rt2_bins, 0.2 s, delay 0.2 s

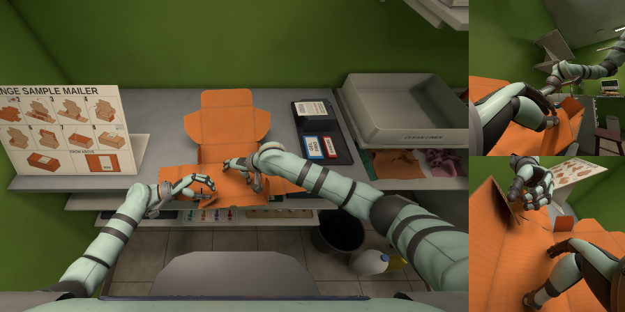R 424 -9 893, 2 3 -100, 53 84 3, 81, tips 14 -7 102, 18 89 104, 3 87 106. L 342 74 941, -22 -89 -41, -68 44 -59, 13, tips 13 -26 105, 18 -52 105, 3 -52 105. Base. Head 0 54. Camera 66 0 1526, 57 0 -82, 0 -100 0

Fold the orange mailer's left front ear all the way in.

0 128 128 128 128 128 128 39 128 128 128 128 128 128 128 129 128 131 143 132 129 128 158 197 127 131 127 128 126 128 128 125 128 128 128 128 128 128
